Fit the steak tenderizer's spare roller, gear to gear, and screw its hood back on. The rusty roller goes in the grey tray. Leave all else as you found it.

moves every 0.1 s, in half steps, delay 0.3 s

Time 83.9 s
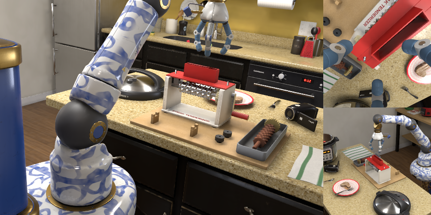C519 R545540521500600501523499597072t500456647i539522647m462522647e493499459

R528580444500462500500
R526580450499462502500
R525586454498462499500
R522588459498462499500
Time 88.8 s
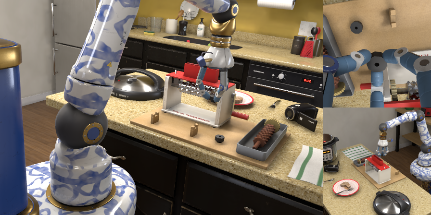C519 R542564495501600500470500595021t500483646i515509646m482510646e481488440

R445442569501514503500
R451450578501514503500
R460460586502514501500
R465470592500514500500
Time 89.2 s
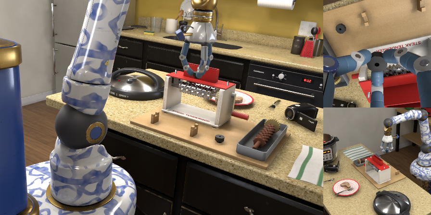C519 R528550505501600500480500598021t500483646i515509646m482510646e478488442

R473484598500514500500
R480500602502512501500
R488522600502512501500
R495542590502514501500
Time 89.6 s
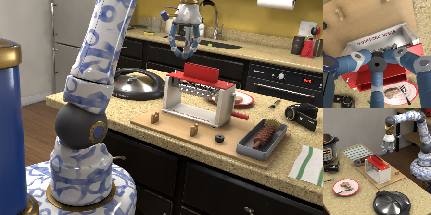C519 R520541524501600499491501600021t500483646i515509646m482510646e482493455

R501556568503512499500
R501560542503510499500
R501554520
R502542508
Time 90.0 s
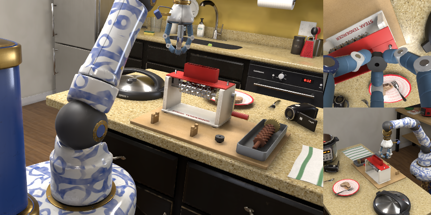C519 R517549545500600500501500600021t500483646i515509646m482510646e487504471

R502522501
hold
hold
Ri485493492m516490491
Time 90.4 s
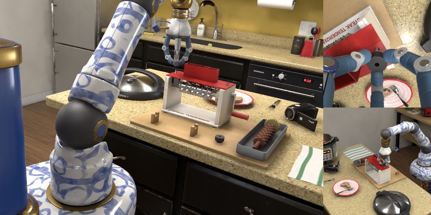C519 R517557548500600500504500600021t500483646i515509646m482510646e487505473

R500502500498500496500
R500504500496500495500
R499506502
R502510501498500499500
R501512498
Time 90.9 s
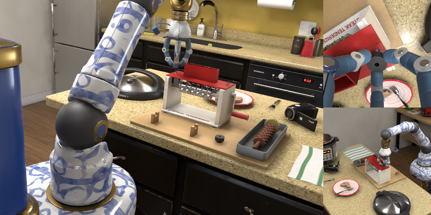C519 R517558548502600499504501600021t500483646i515509646m482510646e487505473

R500512500
R500510500
R500510500
hold
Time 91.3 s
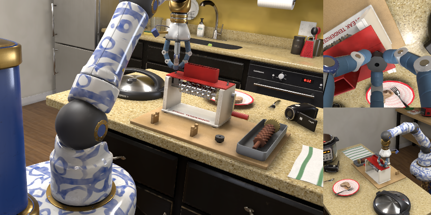C519 R517560548503600498504502600021t500483646i515509646m482510646e486505473

Ri486493493
hold
hold
Rt500506497i493496497m508495496
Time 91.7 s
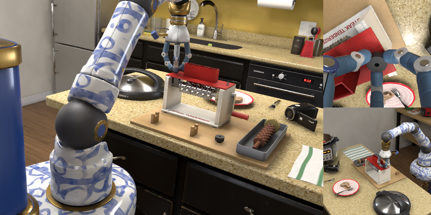C519 R517561548503600498504502600022t500482646i515509646m481510646e486505473

Rt500499500i499500500m501500500
Ri501500500m499500500
Rt500499500i501501500m499501500
Rt500498500i502501500m498501500
Rt500497500i502502500m498501500
Rt500494500i505503500m496503500
Rm497502500
Rm499501500
hold
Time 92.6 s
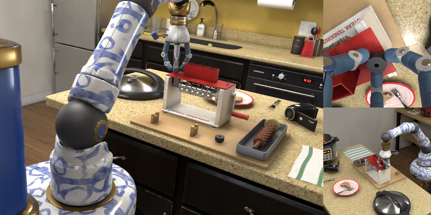C519 R517562548503600498504502600028t500479646i518510646m479511646e486505473

Ri501501500
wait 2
R508498484502500504500
R518496473504502505500
R527496496
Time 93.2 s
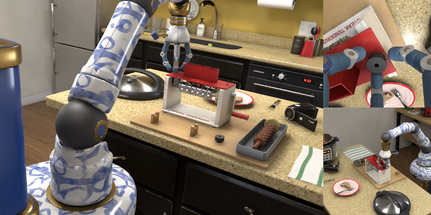C519 R517562548503600498504502600035t500474646i522513646m477513646e486505473

R525498531i499498500
R505500547500500500500i495498499
R478502541i493499499
R453500512i498499499
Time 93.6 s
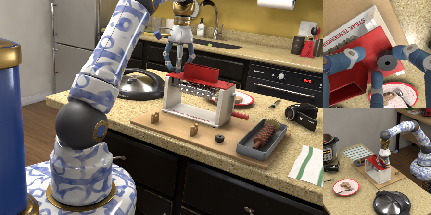C519 R521561546500600500504500600039t500474646i528513647m477513646e489506474

R444502487
R464502464t500509498i501500500
R497498450
R529498459t500501500m501497500
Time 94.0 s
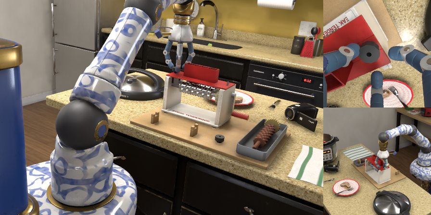C519 R516561551500600500504500600039t500469648i522513646m477513646e486506475

R548500479t500499500m503491499
R544502513m506489498
R532500543m502494499
R506502552i495501499m499497500
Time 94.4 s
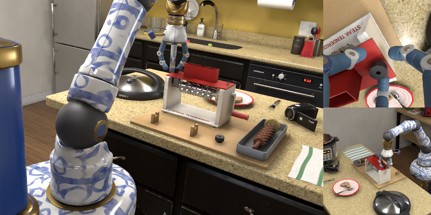C519 R517561544500600500504500600039t500475646i523513646m475520648e486502469

R478504543i493501499m498499500
R453500512i496501499
R444500487t500506499i498501500m500501500
R464500464t500509498
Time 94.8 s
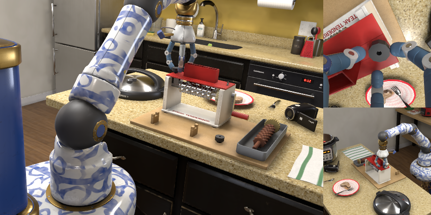C519 R521561551500600500504500600038t500472647i525512647m478512646e489510477

R497500450
R529500459t500501500
R548500479t500499500m502491499
R545500511m504488498
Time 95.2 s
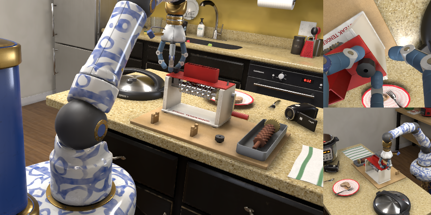C519 R513561548501600501504499600038t500475646i522513646m477520647e485502470

R533500541m502494499
R504502551m500497500
R480502542i493501499m499499501
R455500513i497500499
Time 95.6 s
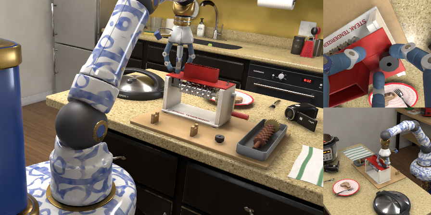C519 R521561546500600500504500600039t500474646i529511647m479514646e489506473

R444502487t500506499i499500500
R464502464t500509498
R496498449t500505499
R529498459t500501500
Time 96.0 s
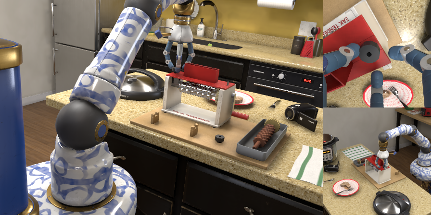C519 R516561551500600500504500600039t500468648i522513646m478513647e486506475

R548500479t500499500m503491498
R547502512m505488497
R532500543t500499500m502494498
R504502551i495501499m499497500
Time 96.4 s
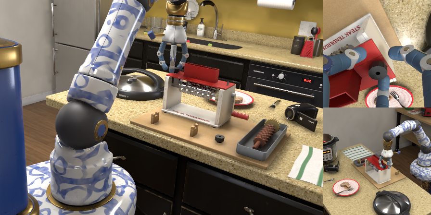C519 R517561544500600500504500600039t500475646i522513647m475520648e486502469

R478502541i493501498m499500500
R455500511i497501499m499501501
R446502488t500506499i499501500
R466500465t500509498
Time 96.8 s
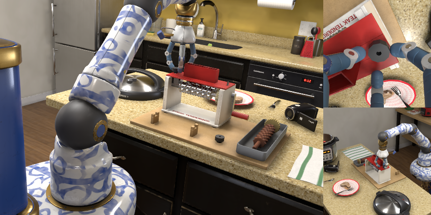C519 R521562551500600500504500600038t500471647i524512647m478512646e489509477

R497498450
R528498458t500501500
R548500479t500499500m503491498
R547500512m506489497
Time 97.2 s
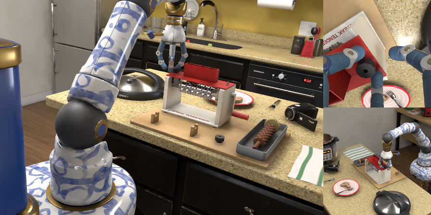C519 R513562548501600500504500600038t500475646i523513647m477520647e484502470

R532500543t500499500m502494499
R504502551i494501499m499497500
R478502543i492501498m498499500
R453500512i496500499m499501500
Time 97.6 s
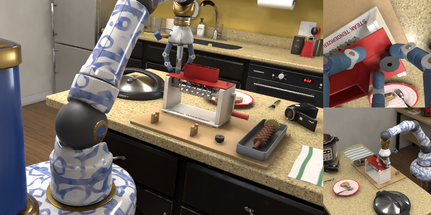C519 R521561546500600500504500600039t500475646i530510648m479514646e489506473

R444502487i499501500
R461500465t500509498
R497498450
R529500459t500501500m501497500
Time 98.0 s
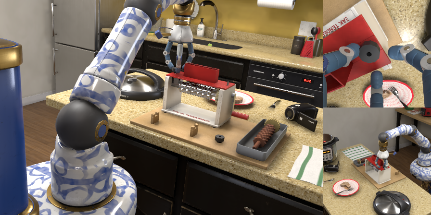C519 R516562551500600500504500600039t500469648i522512646m477512646e486506475

R548500479t500499500m503490499
R545500511m505488498
R532500543m502494499
R504502551i494501499m500498500
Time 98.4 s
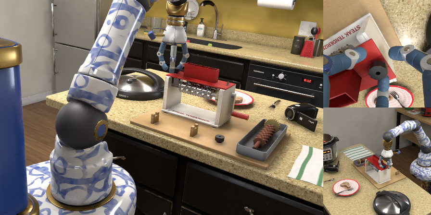C519 R517562544501600500504500600039t500475646i522513647m475520648e486502469

R477502542i492501498
R455500511i497500499
R446502488t500506499i499500500m499501500
R466502465t500509498
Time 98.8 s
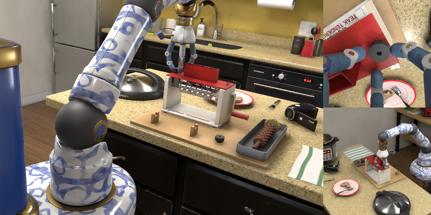C519 R521562551500600500504500600038t500472647i524513647m478512646e489509477

R497498450
R528498458t500501500
R548500479t500499500m503491499
R547500512m506489498
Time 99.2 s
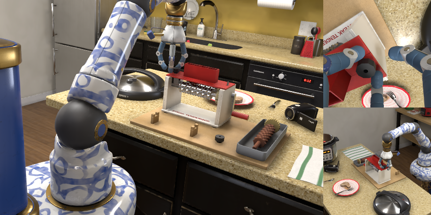C519 R513562548501600500504500600038t500475646i522513647m477520647e484502470

R532500543t500499500m502494499
R504502551i494501499m500497500
R477502542i492501498m499499500
R453500512i496501499
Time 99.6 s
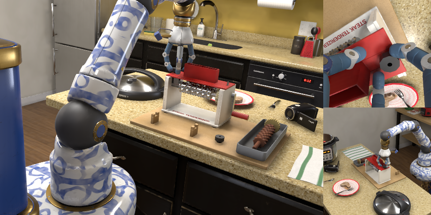C519 R521562546500600500504500600039t500475646i530510648m479514646e489506473

R446502488i499501500
R466502465t500509498
R499500451
R528498461t500501500
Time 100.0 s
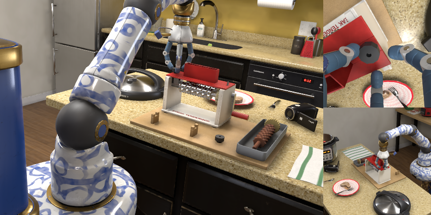C519 R516562551500600500504500600038t500469648i522513646m478512646e486506475

R545500479t500499500m502491499
R543500512m504489499
R528500540m501495499
R504502548m499498500
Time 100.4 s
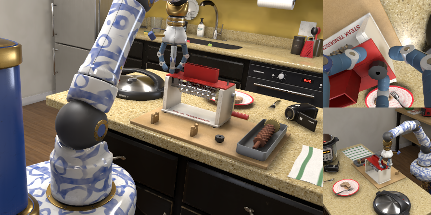C519 R517562544501600500504500600039t500475646i523513647m476520647e486502469

R480502537i493501498
R457498510i497500499
R451500491i499500500
R481500482t500508498
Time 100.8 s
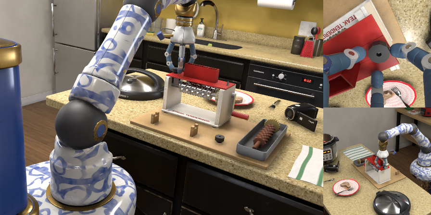C519 R521562551500600500504500600038t500472647i524513647m478512646e489509477

R521500480
R526500486t500501500
hold
Rt500499501
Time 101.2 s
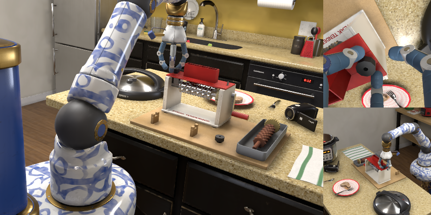C519 R515562549501600500504500600035t500475646i522513647m478513646e486505473

hold
hold
hold
R508498484
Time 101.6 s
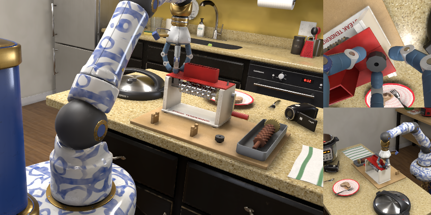C519 R518562548500600500504500600036t500474647i522513647m477513646e487505473

R515498474
R522498496
R522500529499498502500
R503502543i495498498
R478502536500500500500i493499498
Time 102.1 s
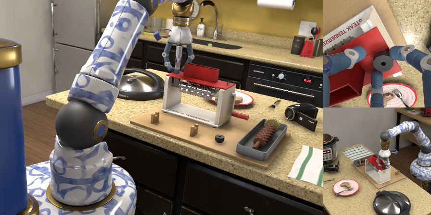C519 R520562545500600500504500600038t500474647i526515648m477513646e487504471

R457498510i497500499
R450500488t500505498i499500500
R469500467t500507497i501500500
R498500453
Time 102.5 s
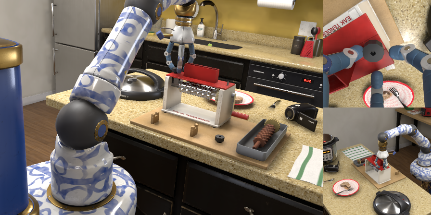C519 R519562551500600500504500600040t500468648i522512646m477513646e488508476

R525500462t500501500
R541500482t500499501m502489499
R542500513m506490498
R528500540m503496499
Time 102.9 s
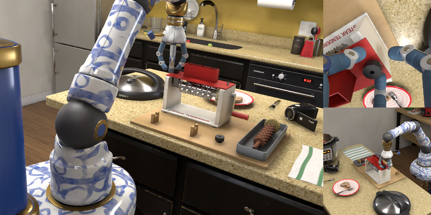C519 R515562545500600501503499600041t500475646i522513646m474524648e485501469

R503502545m501500500
R478502536i493501499
R459498511i497501500
R452500490
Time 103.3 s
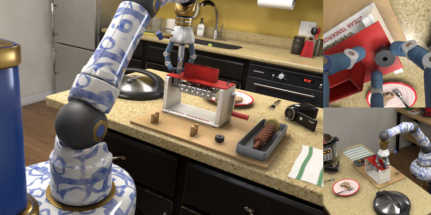C519 R521562549499600500503500600037t500474647i527512647m478512646e489508476

R467500466t500507498
R496500456500498500500m499500500
R519498479500484500500t500501499
R529500507499468502500t500499500m502491499
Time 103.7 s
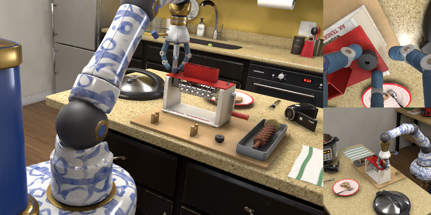C519 R514562550500600500503500600037t500473647i522513647m478513647e485504472

R523500513499456502500m502490498
R510500507500450500500m501494499
R499498502500466500500m500498500
R500500500500488500500
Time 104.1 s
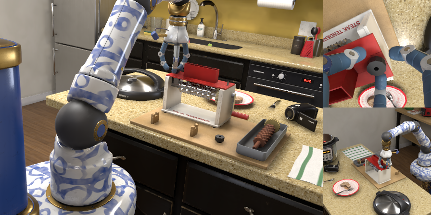C519 R518562547499600500487500599037t500474646i522513647m477516647e488505472

hold
hold
Rt500502500i498498500m502499500
Rt500504500i496497500m504498500
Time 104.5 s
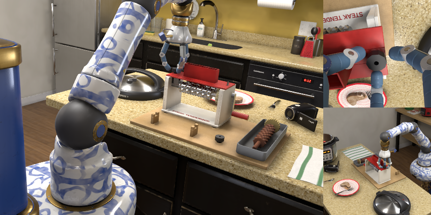C519 R518562548499600500467500595036t500474646i522513647m478513647e488505472

Rt500504500i496497500
Rt500504500i496497500m504497500
Rt500504500i496497500m504497500
Rt500504500i496498500m504497500
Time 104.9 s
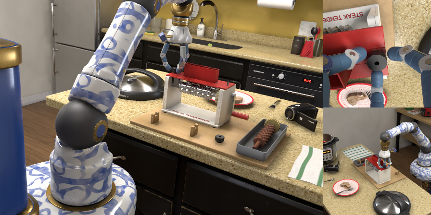C519 R518562548499600500468500595029t500477646i519511647m481511647e488505472

Rt500499500i498499500m500500499
Rt500505498i492496496m508496496
Rt500511494i485491491m516491491
Rt500512495
R498498499500504500500i486492493
R498498499500524500500t500510496m514493493
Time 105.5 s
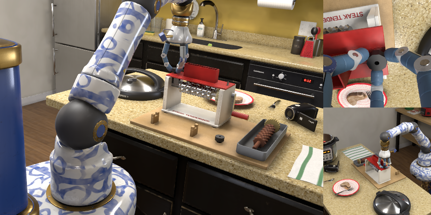C519 R518562548499600500468500595023t500480646i516509647m483510646e488505472

R498498499500544500500
R498498499500554500500t500512495i484492491m515491492
R498498499500556500500t500513494i481491490m517489490
R498498499500558500500t500515493i479490488m518487489
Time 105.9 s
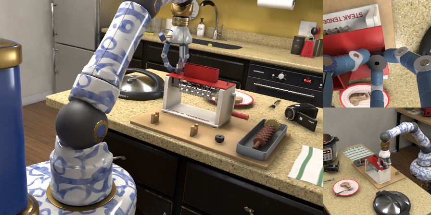C519 R518562548499600500479500598022t500481646i516508646m484510646e488505472

R498498499500558500500i479491488
R500498500500556500500m517485489
R500498500501552498500i478493488m516484489
R500498500501534498500i478495489m515483489
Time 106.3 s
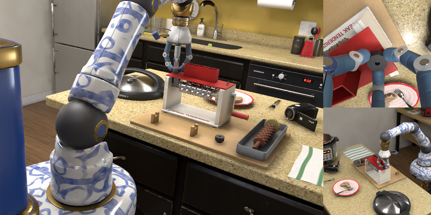C519 R518562548499600500521500598021t500481646i517507646m486511646e486505473

Ri477497488m514482489
R500500500500498500500
hold
Ri477498489m514481489
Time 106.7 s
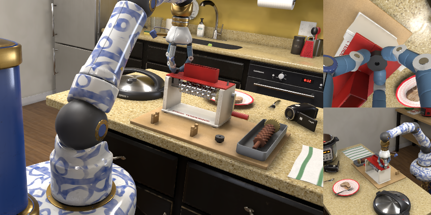C519 R518562548500600500548500588020t500482646i517505646m486512646e485505473

hold
Ri476499489m513480489
Rt500511495i481497491m513485491
Rt500504498i492499497m505494497
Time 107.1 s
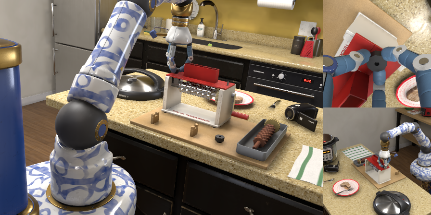C519 R518562548500600500547500588020t500482646i517505646m486512646e485505473

Rt500499500i501500500m500501500
Rt500499500m499501500
Rt500498500i501501500m499500500
Rt500498500i501502500m498500500
Rt500496500i504504500m495501500
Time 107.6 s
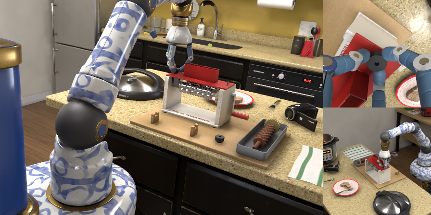C519 R518562548500600500547500588023t500480646i518505646m485513646e485505473

Rt500496500i504506500m494501500
Ri503505500m495500500
hold
Ri500502500
hold
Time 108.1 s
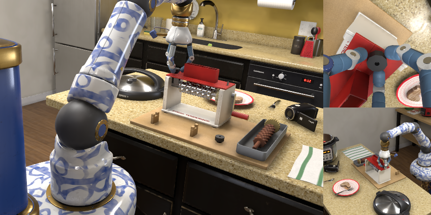C519 R518562548500600500547500588033t500475646i522510646m480514646e485505473

hold
R499458497500496500500t500495500i503503500m496501500
R501418496500490500500
R500398486500484500500
R498400474500478500500m498501500
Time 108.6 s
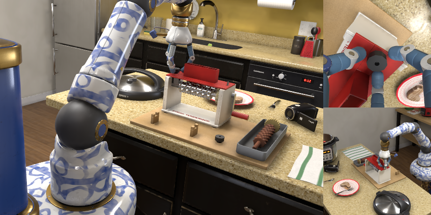C519 R518559548500600500546500589036t500474646i523513646m478514646e485505473

R497404455500476500500
R497416433497476501500
R501438412497474501500
R504466400499474502500
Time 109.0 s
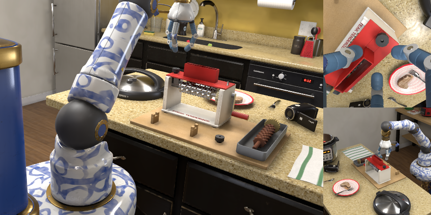C519 R518538542500600501533499594044t500470646i525515646m474515646e486504472

R509494393500476500500
R513516393498476499500
R520536398497474501500
R527550405497474501500
